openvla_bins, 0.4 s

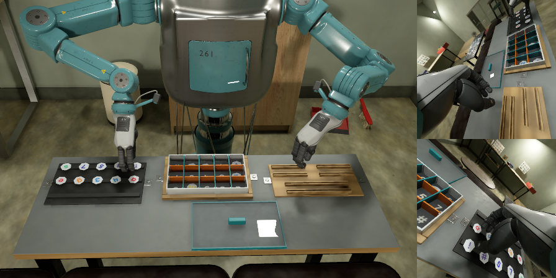R -219 62 1041, -1 76 64, -5 64 -76, 33, tips 15 23 124, 24 71 125, 6 70 125. L 248 51 960, -2 75 66, 75 -43 51, 12, tips 13 -33 124, 21 -61 125, 4 -61 125. Base. Camera 784, 1 -75 -66

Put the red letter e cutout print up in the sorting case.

58 135 117 129 131 130 86 128 128 128 128 128 128 128 128 128 128 128 128 128 128 128 34 128 128 128 128 128 128 128 128 128 128 128 128
